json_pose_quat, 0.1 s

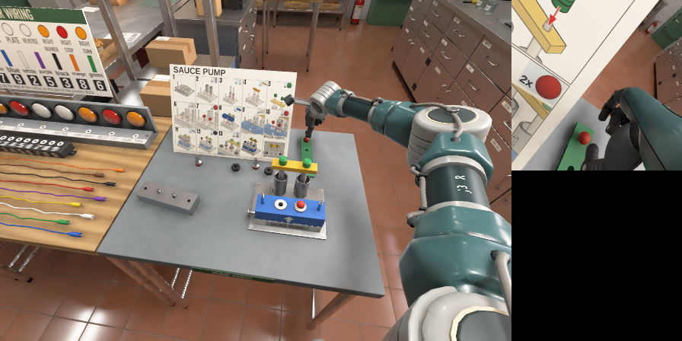R 676 -473 914, 0 3 -100, 86 -51 -2, 22, tips 17 21 107, 17 72 108, 7 44 74, -10 40 66, -21 39 59. Base. Head -23 49. Camera 127 -36 1468, 61 -25 -75, -39 -92 0
{"arm": {"position": [0.676, -0.473, 0.914], "rotation": [0.014, -0.869, -0.494, -0.006], "gripper": 0.022, "thumb": [0.017, 0.021, 0.107], "index": [0.017, 0.072, 0.108], "middle": [0.007, 0.044, 0.074], "ring": [-0.010, 0.040, 0.066], "little": [-0.021, 0.039, 0.059]}, "base": [0.000, 0.000, 0.000], "head": [-0.401, 0.850]}

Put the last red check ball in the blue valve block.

{"arm": {"position": [0.680, -0.474, 0.895], "rotation": [0.010, -0.871, -0.491, -0.008]}, "head": [-0.401, 0.849]}
